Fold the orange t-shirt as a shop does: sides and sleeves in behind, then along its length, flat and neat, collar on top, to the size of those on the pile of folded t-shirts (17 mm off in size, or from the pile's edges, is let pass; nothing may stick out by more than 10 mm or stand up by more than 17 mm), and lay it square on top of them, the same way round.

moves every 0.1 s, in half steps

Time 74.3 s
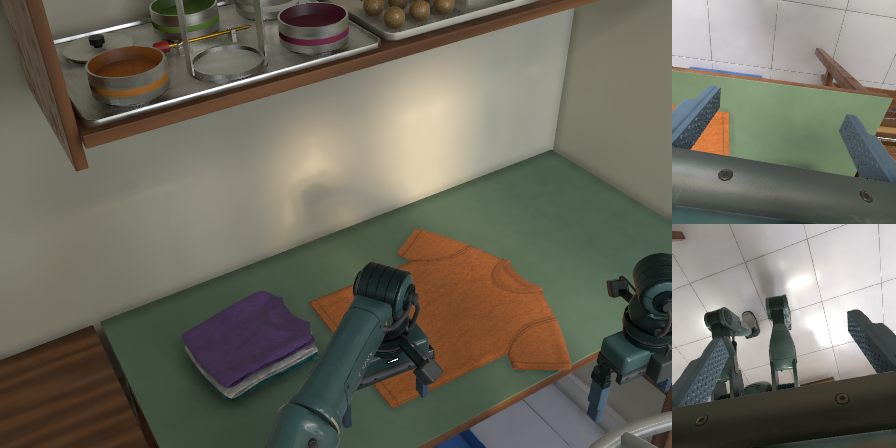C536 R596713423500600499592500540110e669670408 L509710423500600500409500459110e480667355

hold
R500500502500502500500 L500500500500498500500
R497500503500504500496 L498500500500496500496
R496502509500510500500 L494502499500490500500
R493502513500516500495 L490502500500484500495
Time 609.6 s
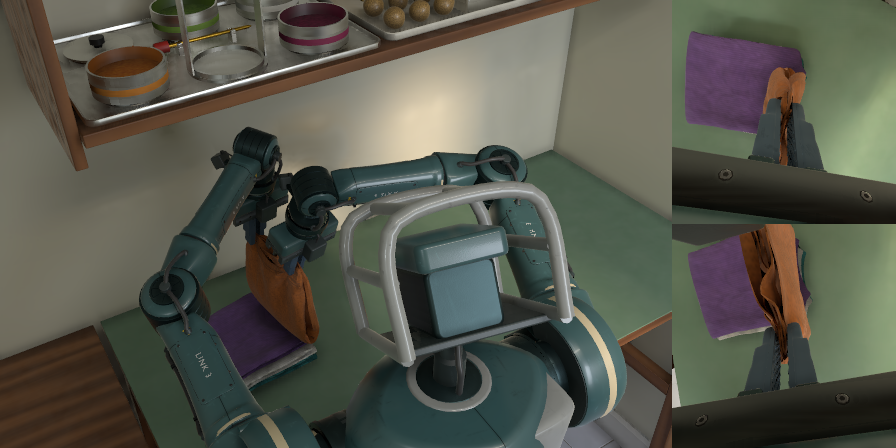C536 R475710501478593529579500561008e560667502 L455711523487598516579500561008e437680447

hold
hold
hold
hold
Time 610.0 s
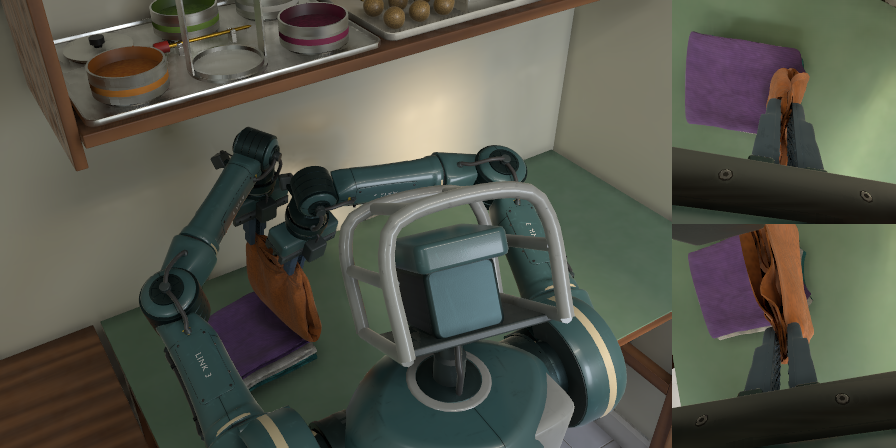C536 R475710501478593529579500561008e559667502 L455711523487598516579500561008e437680447

hold
hold
hold
hold
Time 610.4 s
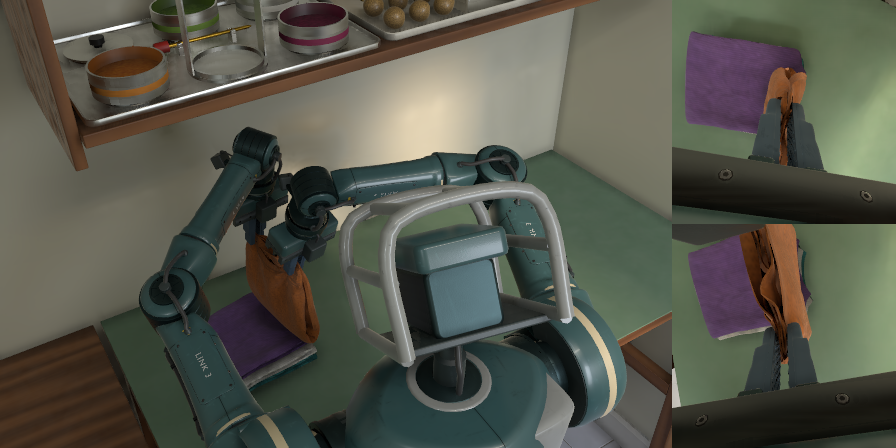C536 R475710501478593529579500561008e559667502 L455711523487598516579500561008e437680447

hold
hold
hold
hold
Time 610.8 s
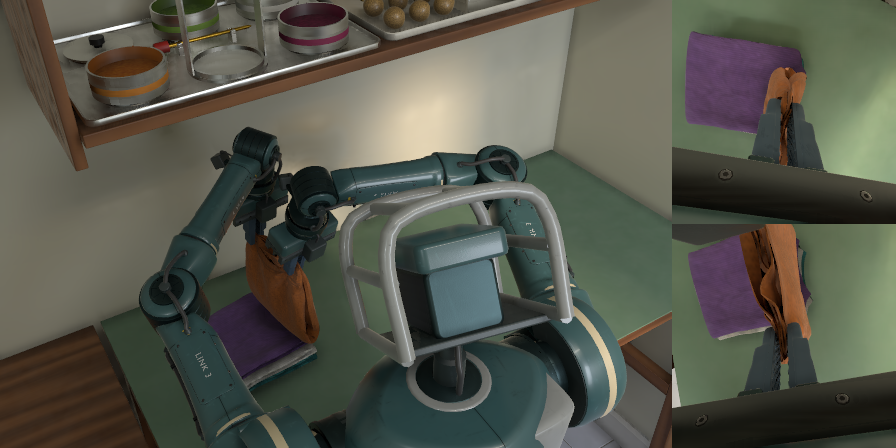C536 R475710501478593529579500561008e559667502 L455711523487598516579500561008e437680447

hold
R498500500 L498500500
R496500499 L496500499
R492500498 L492500498
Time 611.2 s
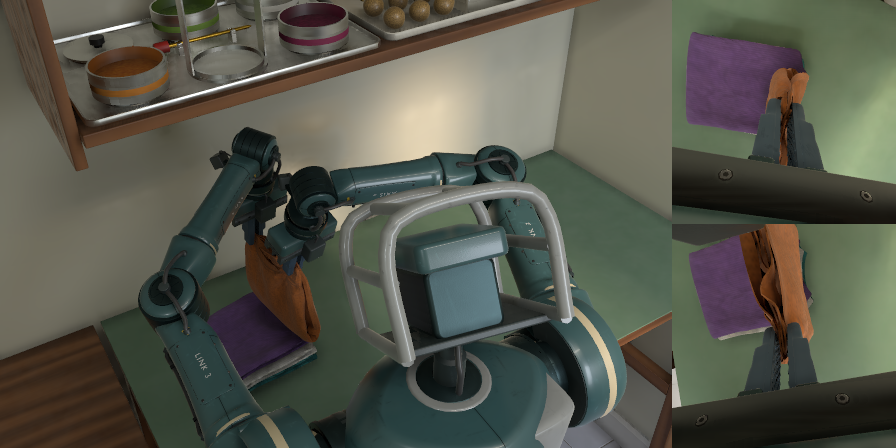C536 R474710501478593529579500561008e559667502 L454711523487598516579500561008e436680447

R488500497 L488500497
R484500496500500502500 L484498498500500502500
R480498497 L480498497
R476498496500500502500 L476498496498500501500
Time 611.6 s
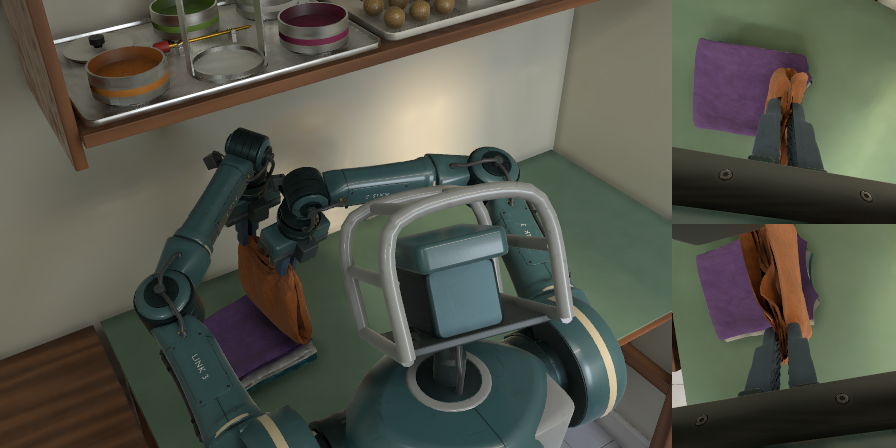C536 R471710500477593529579501561008e556667501 L451710522486598516579501561008e435679446

R473498493497498503500 L473500493498500501500
R469498492 L469498492497500503500
R467498490499500504500 L466498489
R462500486499500504500 L462498488499498504500
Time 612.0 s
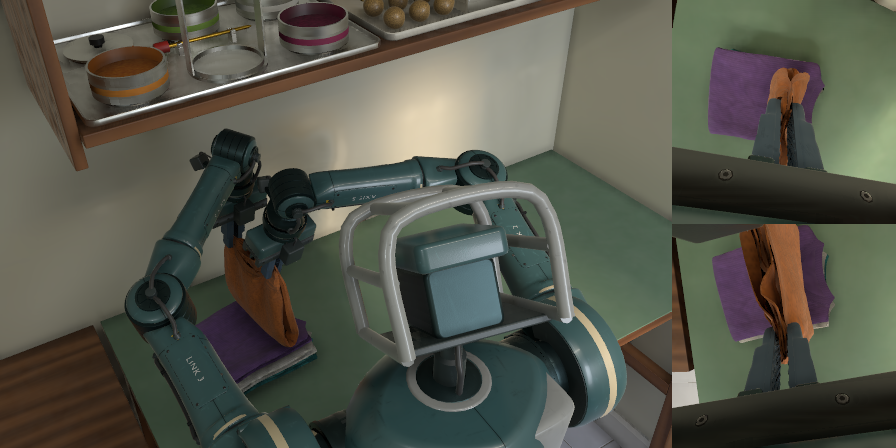C536 R464710498475593527579503561008e551668500 L444710520485598514579503561008e432679444

R458500486 L458500486
R454500485497500503500 L456500485497500503500
R453498480497500503500 L453500482495500503500
R454498478497500505500 L451498480497500503500
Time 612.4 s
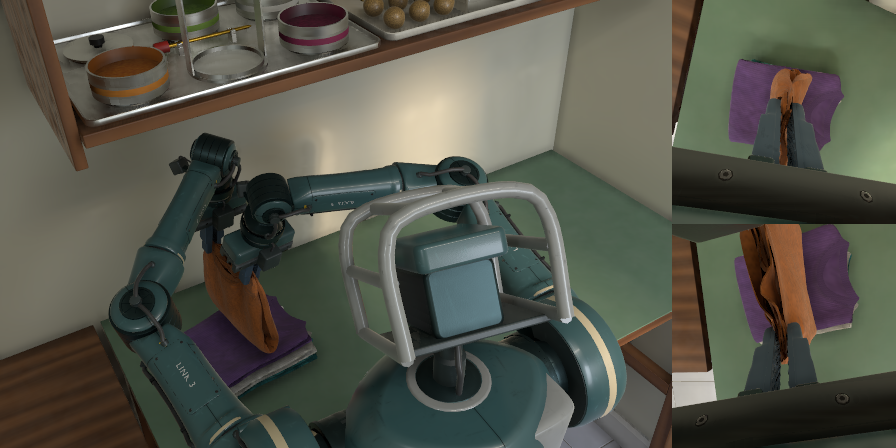C536 R455710494473593525579506561008e543668496 L435710516483598512579506561008e427679441

R452500476 L452498476497500503500
R453500474499498506500 L453500474497500505500
R455500472 L455502472
R461500474497500503500 L461500474497500503500
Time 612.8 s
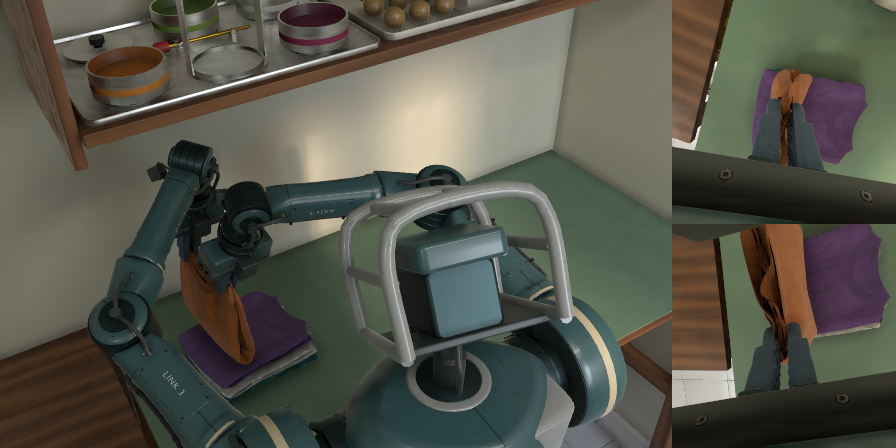C536 R445710489470592524578509562008e535669492 L425710510480597511579509561008e421680436

R464500472497500503500 L463500474497500503500e477494476
R469502476 L466500477497498503500e480486472
R473502477499500504500 L471500476
R474500479499500504500 L475500477497500503500
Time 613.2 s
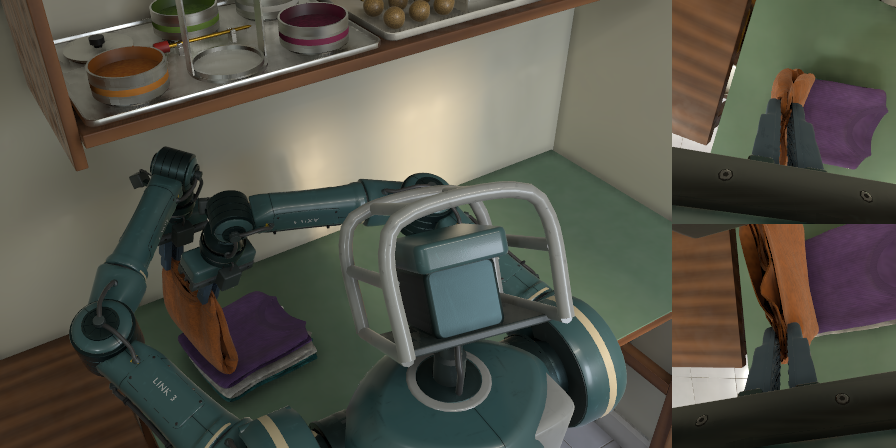C536 R438710483468592523578512561008e529669487 L419710505478597509578512562008e417678430

R478500480 L478502480
R482500483498500501500 L481502485
R485500486 L485500486500500502500
R486502488500500502500 L488500489
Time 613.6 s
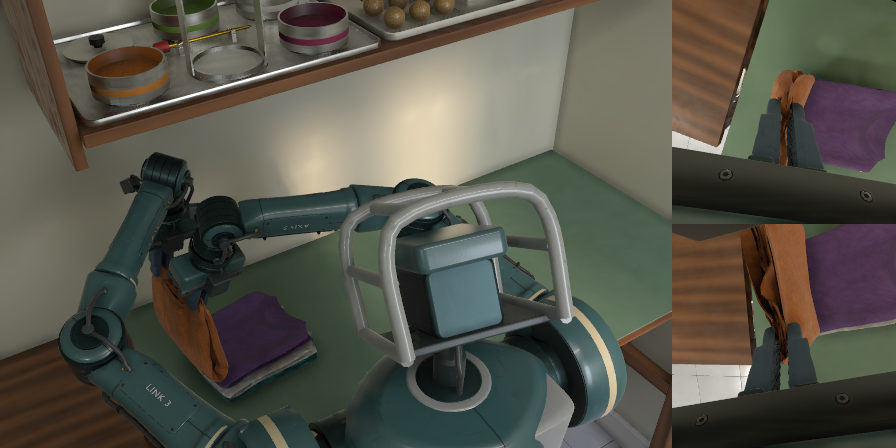C536 R435710480467592522578513561008e525670484 L415710502477597508578513561008e414679427

R490502489500500502500 L490500491
R493500494 L493500494
L495500495
R499500498 L499500498
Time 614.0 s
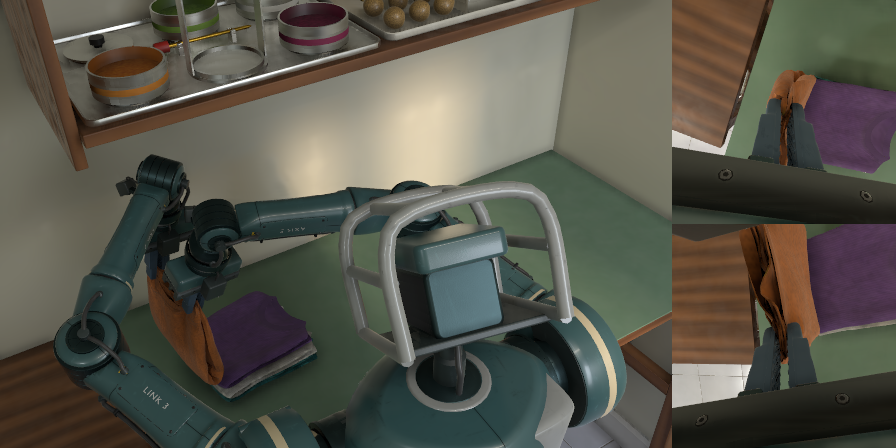C536 R433710479467592522578514561008e524670483 L413710500477597508578514561008e413679425

hold
hold
hold
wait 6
R500502500 L500502500
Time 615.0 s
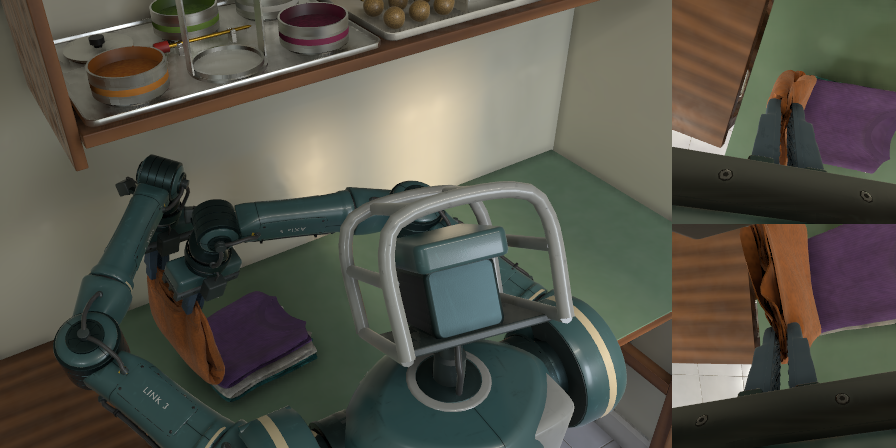C536 R433710478467592522578514561008e524670483 L414710500477597508578514561008e413679425

R500506500 L500506500
R500512500500500502500 L500512500498500501500
R502516500 L500516500
R503518503497500503500 L502520500497500503500
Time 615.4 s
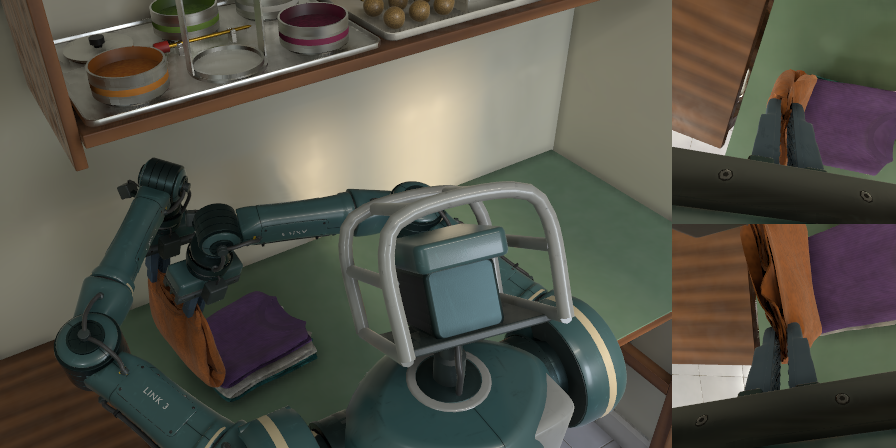C536 R434712478466592522578514561008e525671484 L414713500476597507578514561008e413680426

R503520503 L503522503
R510522509497500503500 L510522509499500504500
R517520513 L517520513499500504500
R522516518497498503500 L525518516497500503500
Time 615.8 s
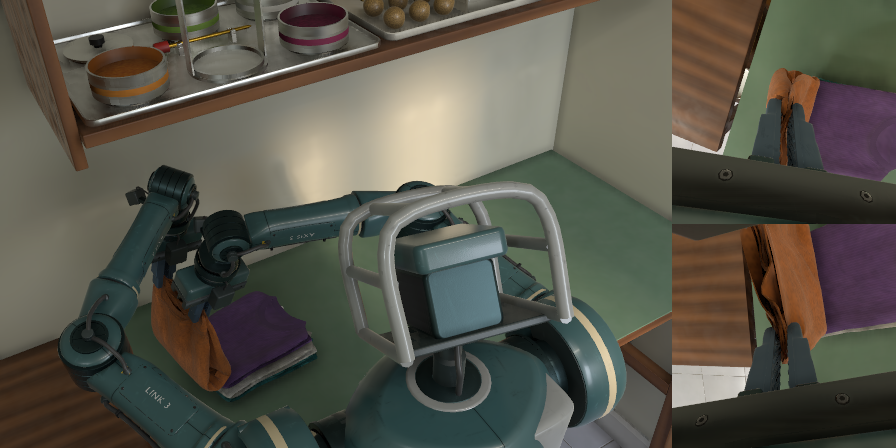C536 R436717480464591520577517561008e528673488 L416717502474596506578517561008e414681427

R524514518497500503500 L526514519497498503500
R526514519497500503500 L526512521497498503500
R526512519497500503500 L524512518497500503500
R526512519 L524514518
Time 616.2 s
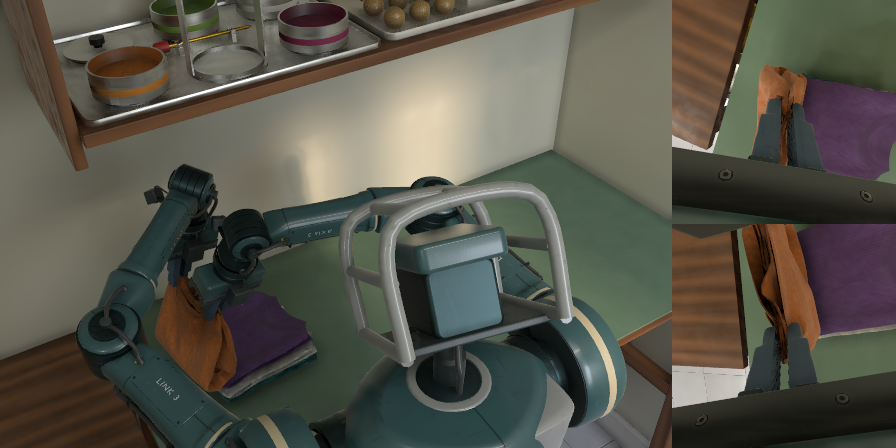C536 R441720484462591518577520561008e534675494 L421720506472596504577520561008e418682433

R524514518498500501500 L524516518499500504500
R522518518497500503500 L522518518497500503500
R522520518497500503500 L523520516497500503500
R520520517497500503500 L523520516497500503500
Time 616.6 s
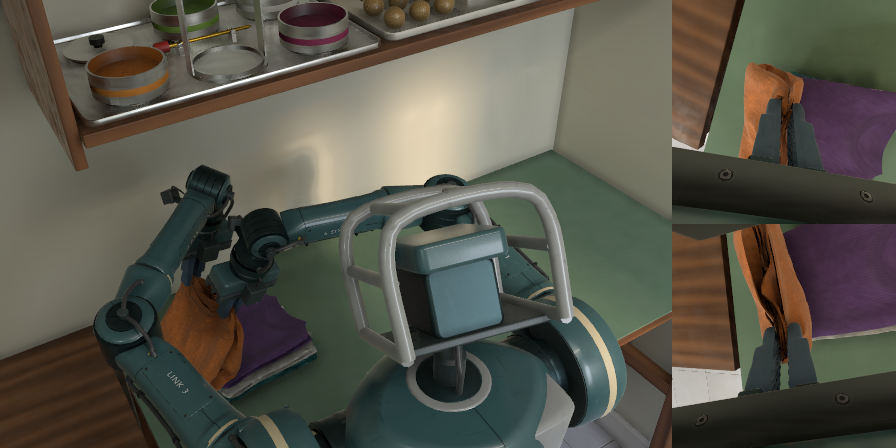C536 R446723488460590516576523560008e540678498 L426724510470595502577523560008e422683437

R521520515497500503500 L521520515499500504500
R521522515497500503500 L521520515499500504500
R521522515 L521522515497500503500
R519520515498500501500 L517520513497500503500
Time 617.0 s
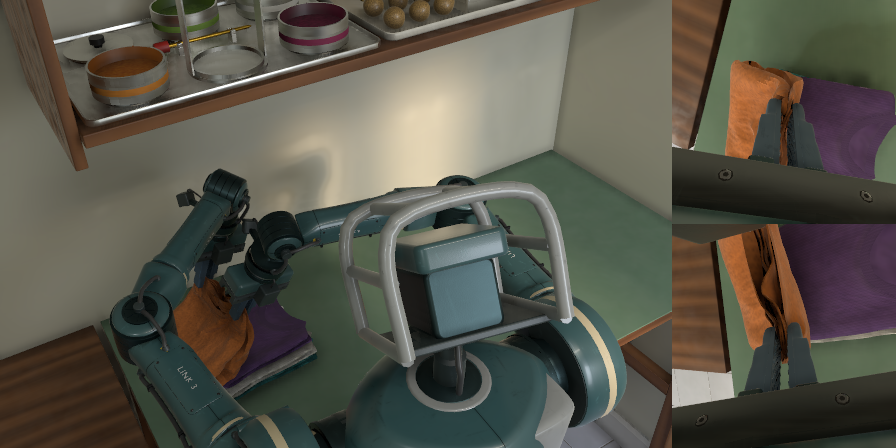C536 R450728491458590515576525560008e546681502 L430728513467595501576526560008e427685442

R516518512497500503500 L516518512
R512514509 L512514509500500502500
R509512506500500502500 L511512507498500501500
R505508503 L507508506
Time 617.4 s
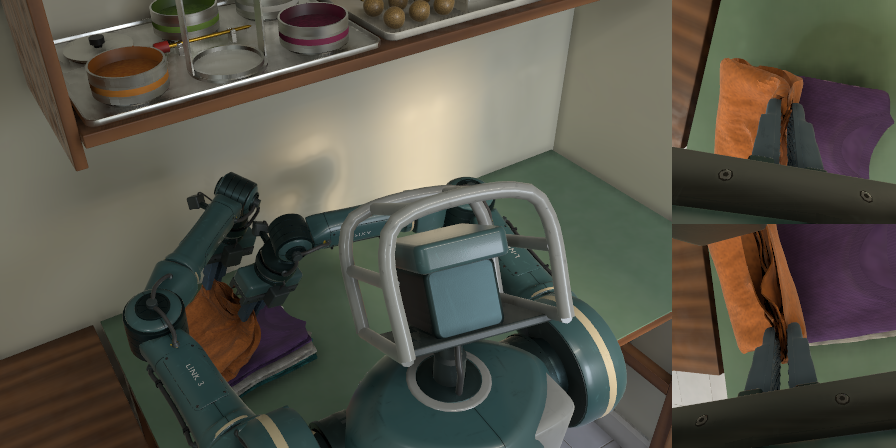C536 R453731494457589513575527560008e549683504 L433732515466594500576527560008e430686444

R503506503 L503506503
hold
hold
L500500500
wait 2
R502500500 L502502500
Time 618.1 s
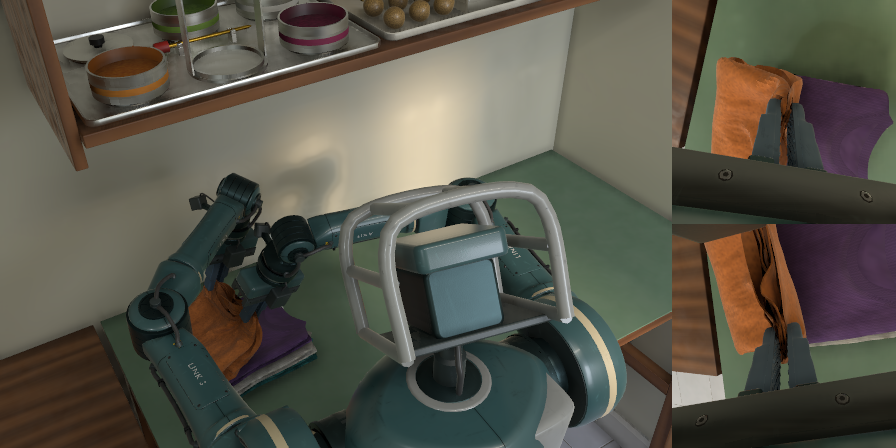C536 R453732494457589513575528560008e550684504 L434732516466594499576527559008e430687445

R505504503 L505504503
R509508506 L509508506
R512512509 L512512509500500502500
R514516510 L514516512
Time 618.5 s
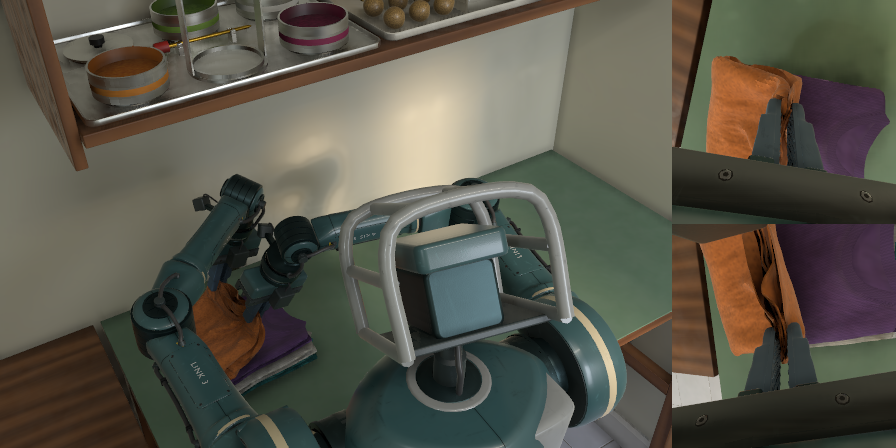C536 R455733495457589514575528560008e552684505 L435734517466594499575528559008e432688446

R517520513 L517518513
R519522513 L519520513
R519522513 L519522513
R517522515 L517522515
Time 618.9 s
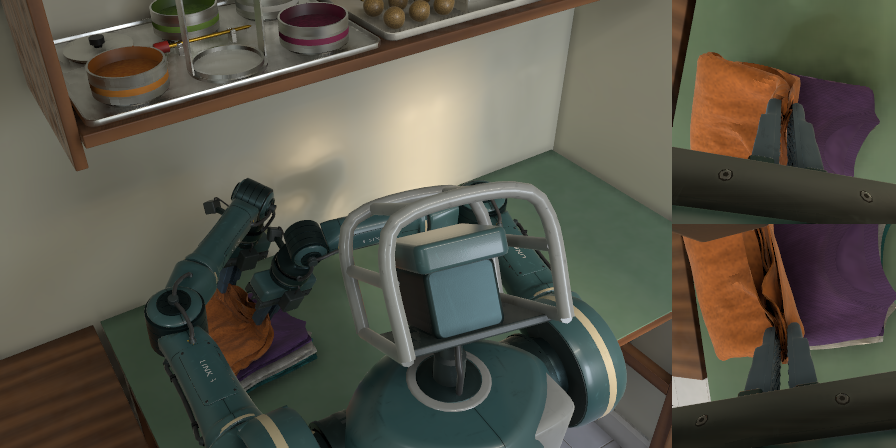C536 R459738498457589513575528560008e556687507 L439738520466594499575528559008e436690449

R517522515 L517522515
R517522513 L517522513
R517522513 L517522513
R516524512 L517522513
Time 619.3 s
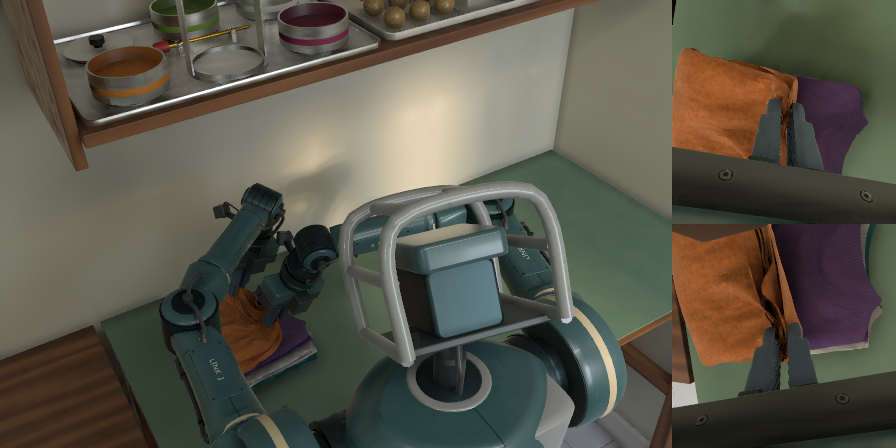C536 R462742501457589513575528560008e560689508 L442743523466594499575528559008e441692451

R516524512 L516524512
R514520510 L514520510
R512516509 L510516509502500500500
R509512506 L509512506
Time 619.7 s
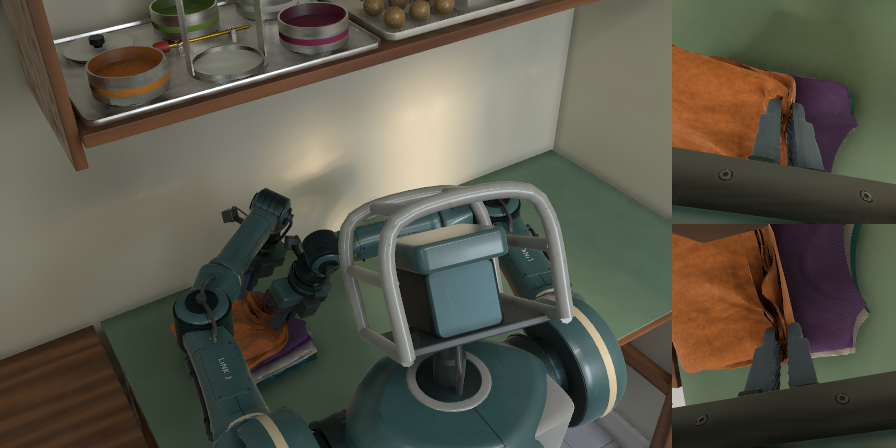C536 R465747503457589513575528560008e563692509 L445747525465594500575528559008e444694453

R503508503 L505508503
R502504500500502500500
hold
hold
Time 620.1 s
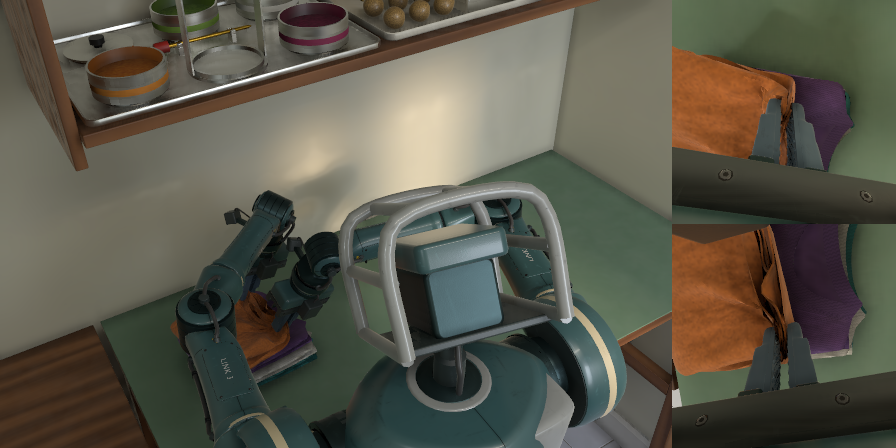C536 R466748504457589514576528559009e563692509 L446748526465594500575528560008e445695453

hold
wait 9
R501500502 L501502502
R503500503 L501502502498500500500
R505502505 L505502503
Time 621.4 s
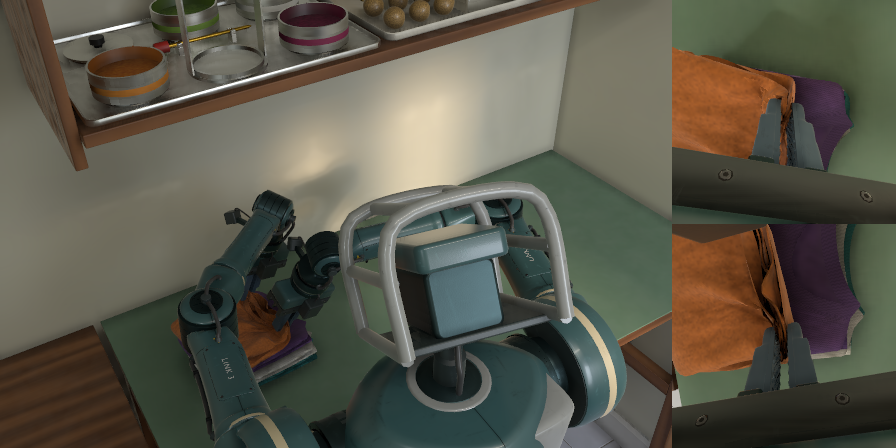C536 R466748504457589514576528559009e564692509 L446748526466594499575528559008e446695454

R505502505500498500500 L505502503
R505502505 L505502503
R505502503500500500510 L505502503500500498510
R507502504503500497500 L507502506503500497500
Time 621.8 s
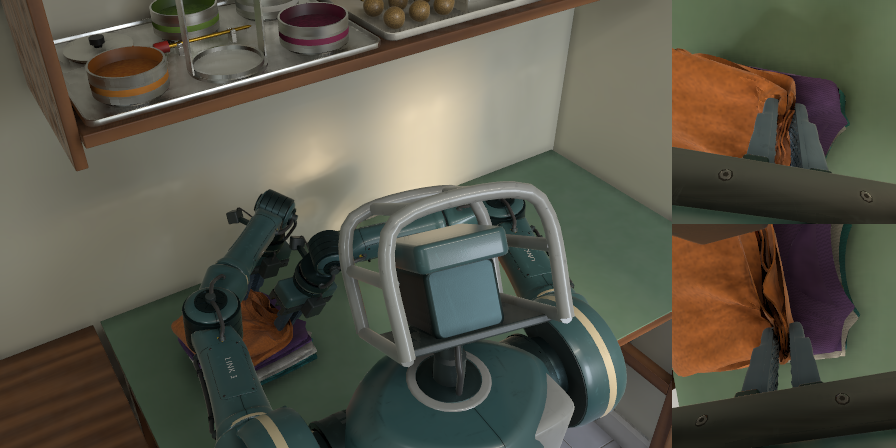C536 R467748505457589514575528560016e565693509 L447749527467594500576527559017e447695454

R509504506503500495515 L507502506503500495513
R507502506506500493500 L507502506506500493500
R507502506506500493507 L507502506506500491507
R505500505506500493500 L507500506506500493500
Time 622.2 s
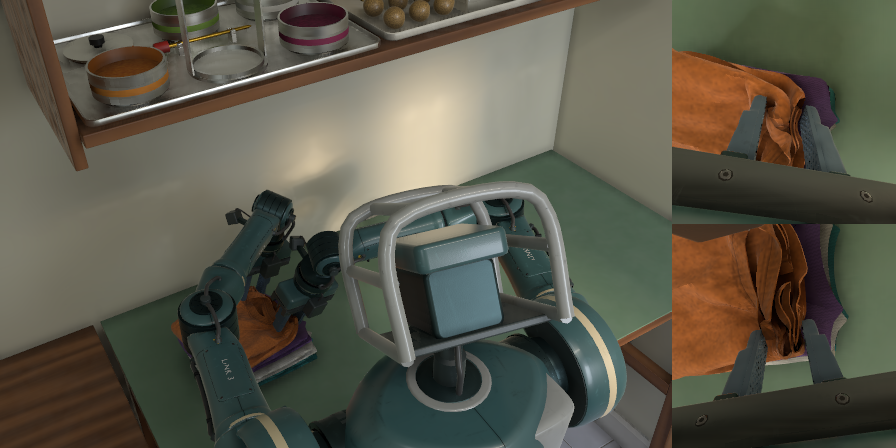C536 R469749506461590517576522561034e564691509 L449749528471596503577521560033e446696454

R507500506506500493507 L507500506506500493508
R507500506506500491500 L507500506506500493500
R507500506504500491508 L507500504504500493507
R507500506504500493500 L507500504504500493500
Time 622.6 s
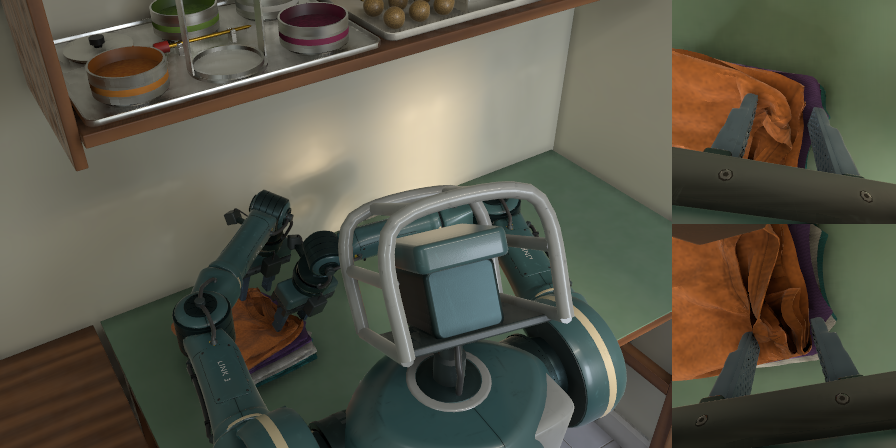C536 R470749508466592521577515561049e562690509 L450749529476597507578515561048e444696453

R507500504506500493507 L509500506506500491508
R507498504506500493500 L507498506506500491500
R507498504506500493507 L507498504506500493507
R507498506506500493500e495482497 L507500506506500493500
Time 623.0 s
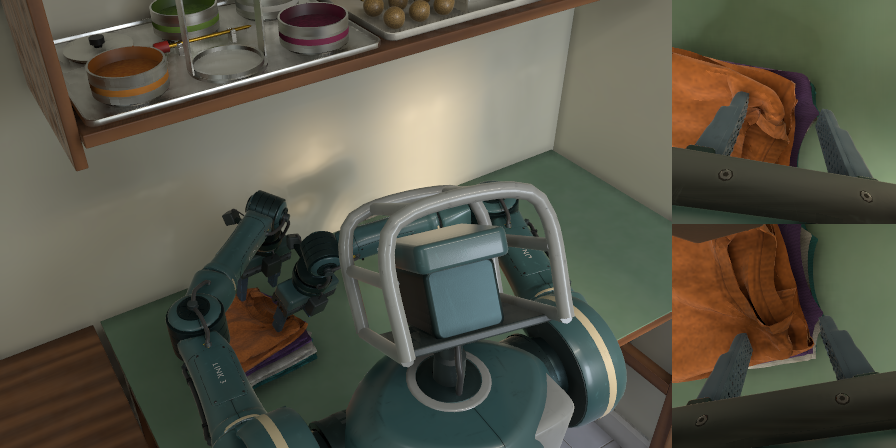C536 R472749509471592525578508562063e561688508 L452749530481598511578508562063e442696452

R507498506506500493508e493482496 L507500506504500493507
R507498506506500493500e490492498 L507498504504500493500
R507500504504500493507e492496498 L507496504506500493508
R507498506504500493500 L507498506506500493500
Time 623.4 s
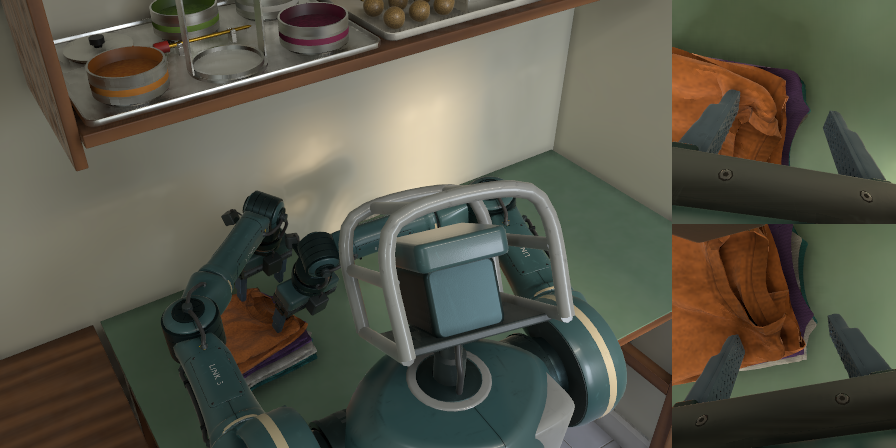C536 R473748510475593528578502562078e560686508 L453748531486598515578501562078e440697451

R507496506506500491507 L507498506506500493507
R507496506506502493500 L507496506506500493500
R507496504506500493500 L507496504504500493500
R505498503 L503498503503500495500
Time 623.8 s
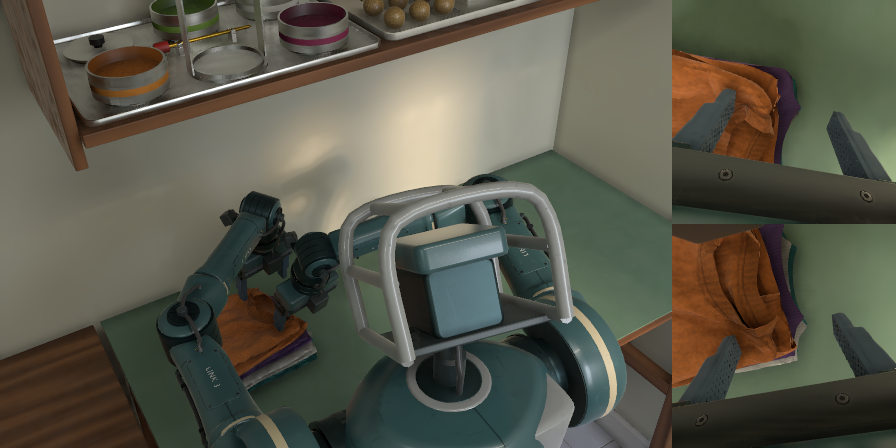C536 R475747511480593532578495562085e558684507 L455748533491598519578495562085e439697451

R500500500500500498500
hold
hold
R500496500 L500496500
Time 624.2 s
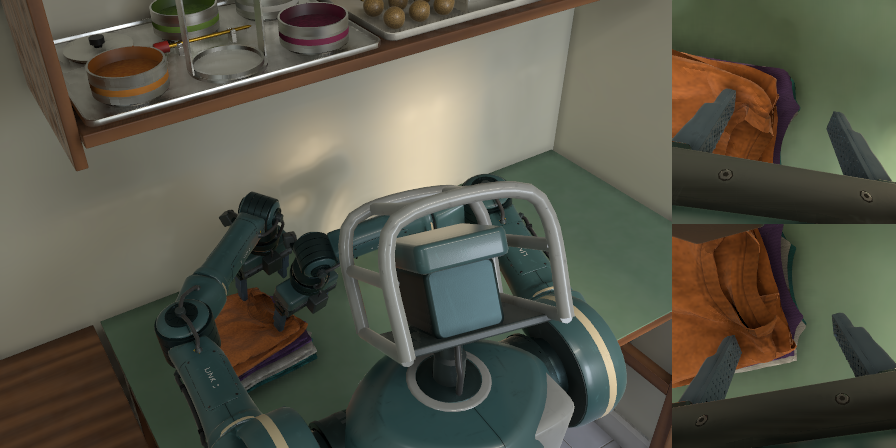C536 R475748511481593532578495562085e558684507 L455748533491598519578495562085e438698450

R500492500 L500492500
R500484498 L500484500
R503478497500500502500 L500478500498500501500
R503470495 L500472500
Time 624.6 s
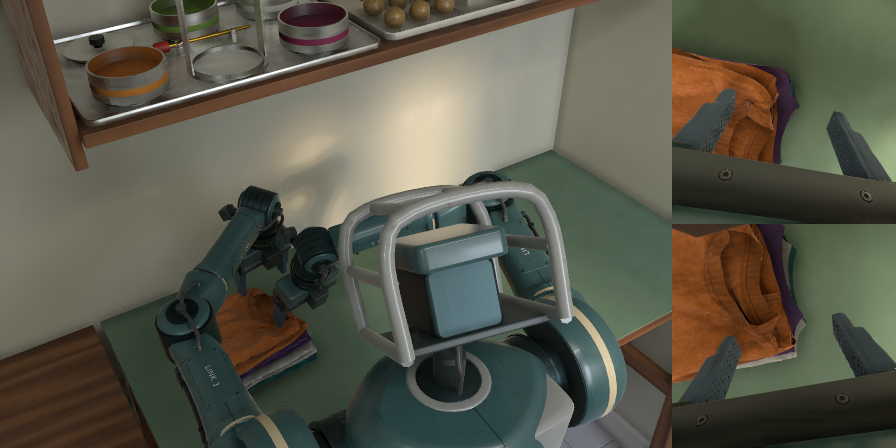C536 R475744510480593532578496562085e559682507 L455744533491598518578496562085e439696451

R502466492 L498466500500500502500
R500464490498500501500 L495464497500500502500
R499464487 L493464496
R500464484500500502500 L489466495498500501500
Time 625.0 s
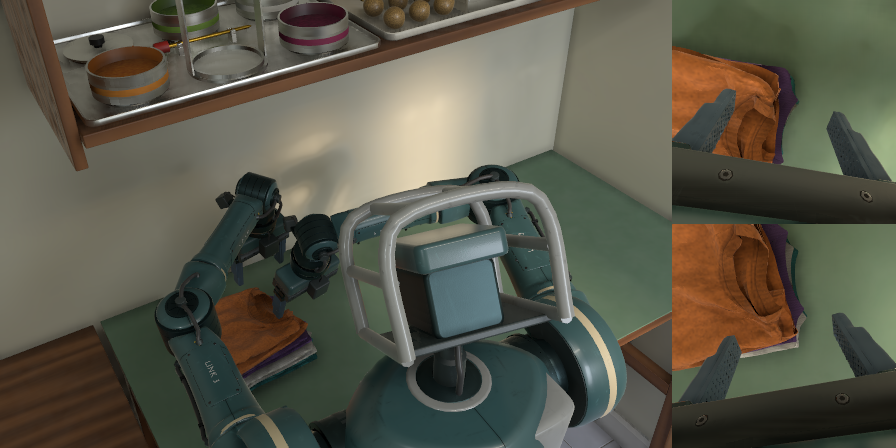C536 R475736508479593531578497562085e560679506 L454737532490598518578497562085e439692451

R496466476500500502500 L485464492
R492468473 L482466489499500504500
R491470471498500501500 L476468488
R489472468 L472472487
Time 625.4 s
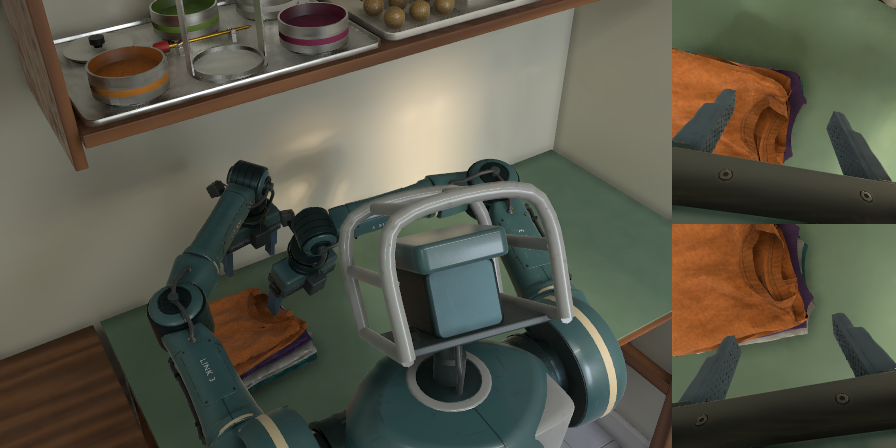C536 R474729502478593530578499562085e559675505 L449730530488598517579499562085e437688449

R489474468 L473474485498500501500
R491478471500500502500 L477476486
R492486475 L482482489
R494492484 L485490492
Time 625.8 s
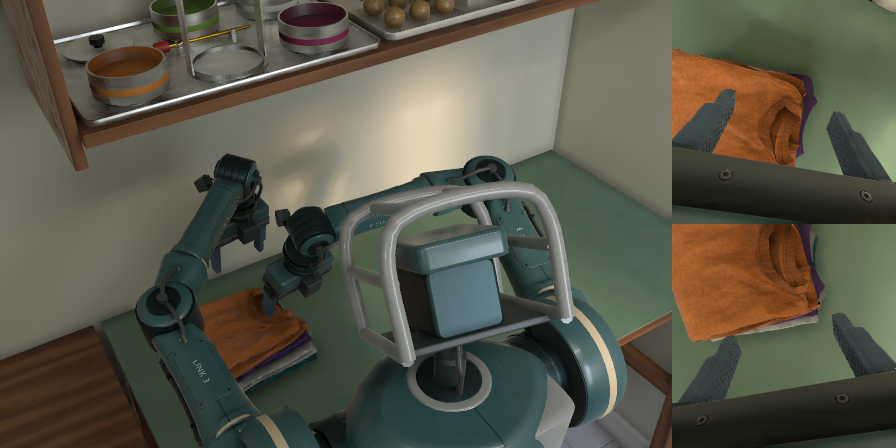C536 R472725496477593530578500562085e556673503 L445725527488598516579500562085e434686447

R494494490 L489494495
L496498499500500502500
hold
hold
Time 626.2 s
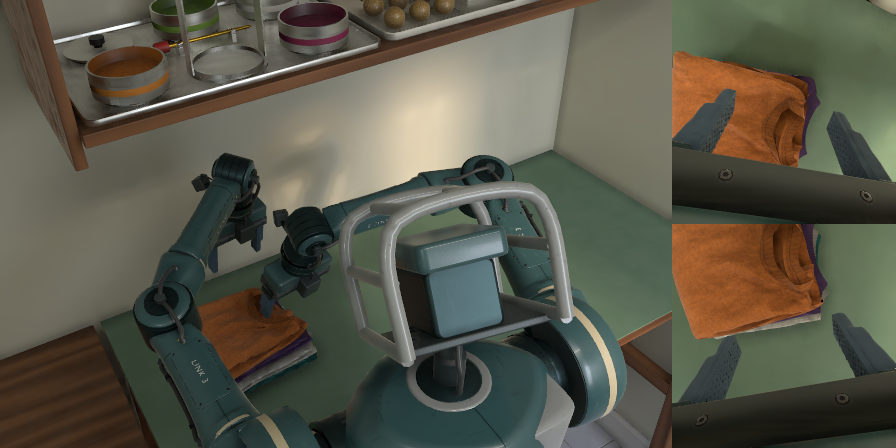C536 R471725496477593530578500562085e555672503 L444725527487598516579500562085e433685446

R500500500
hold
L500500500500502500500
R502500500 L502500500500504500497
L504502499498508501500
R504502499 L506504500498514501500
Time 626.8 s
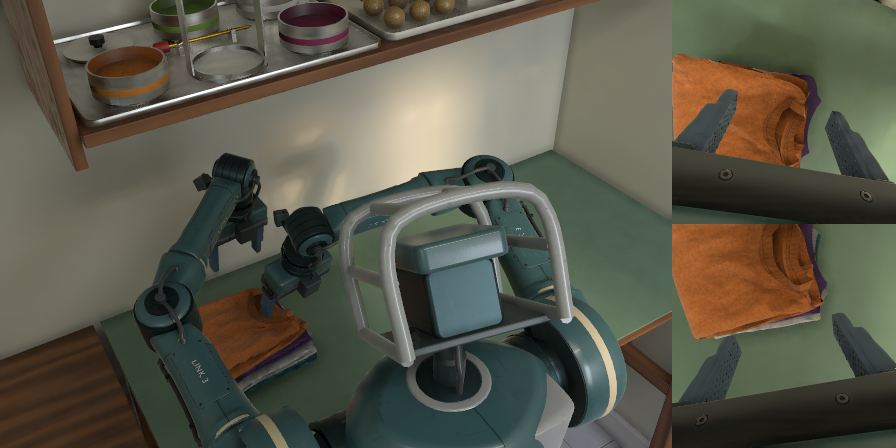C536 R472725496477593530578500562085e556672503 L444725527487598516581501558082e433685447

R504502499 L506506500499518504500
R504502499 L508506500499522504496
R506502501 L510508500497528503500
R508502502 L512510501497532505496
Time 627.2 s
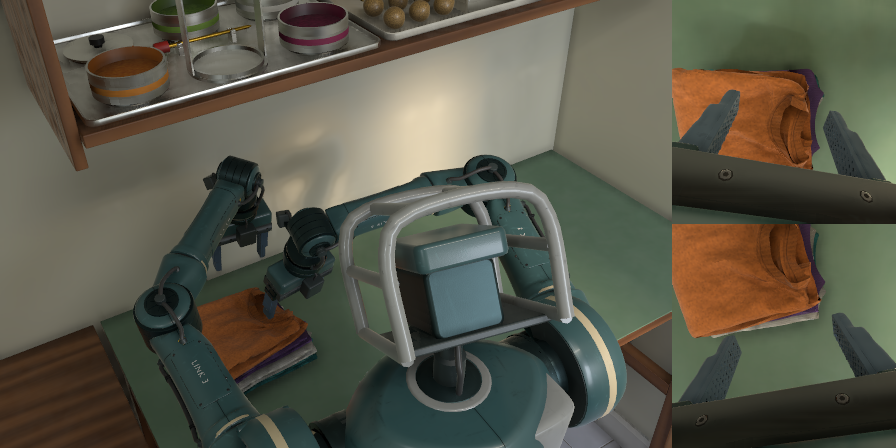C536 R473725496477593530578500562085e556672503 L446726527488598517590504543074e433686447

R508504500 L512512501496536507500
R509504498 L514512501496538507496
R508504500 L514512501497538505500
R508502500 L512512501497538505496
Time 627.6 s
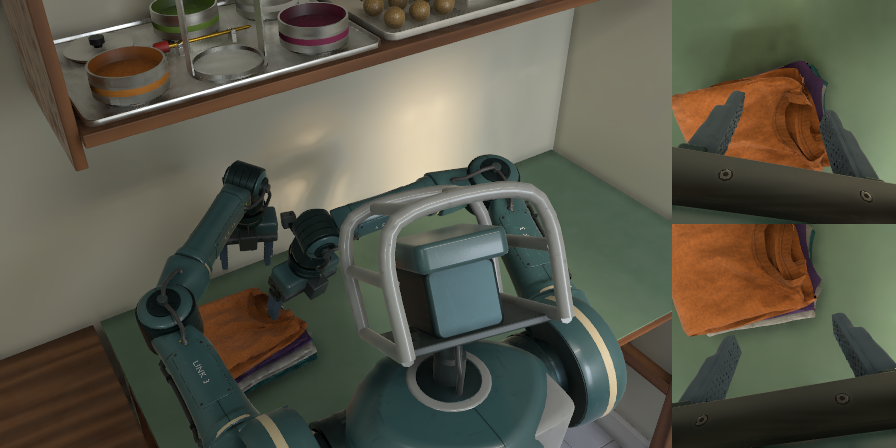C536 R475726496477593530578500562085e558673504 L449729527488598517598509516066e434687447

R508502500 L510512500496538507500
R508502500 L510512500496538507496
R508504500 L511512499496538507500
R508504500 L509512498497538505496
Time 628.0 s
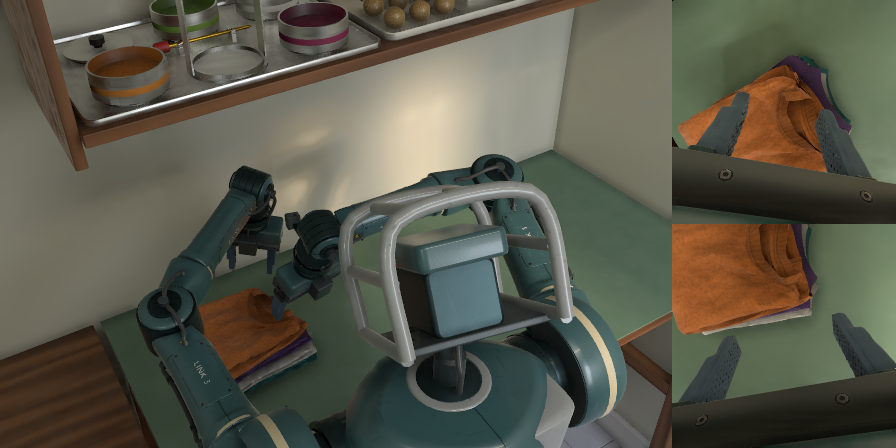C536 R476726496477593530578500562085e560673504 L451731527488598518598515488058e434688447

R508504500 L506512500497538505500
R508502500 L506514500496538507496
R508502500 L508514500496538507500
R508502500 L508516500496538507496
